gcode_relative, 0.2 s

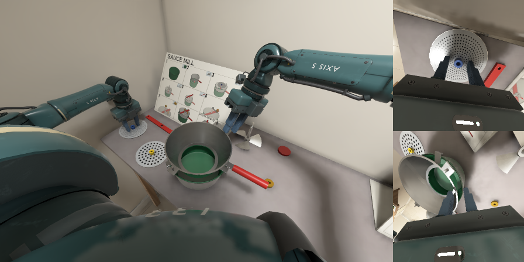R 438 93 167, -27 22 -94, 73 -59 -35, 25. L 397 542 17, -2 4 -100, 99 -15 -2, 42. Base. Camera 101 38 478, 63 33 -70, 47 -88 0

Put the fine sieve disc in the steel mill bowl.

T1 G91 G1 X37.9 Y-21.6 Z4.1 A-2.0 B-5.8 C-2.2 S40.5
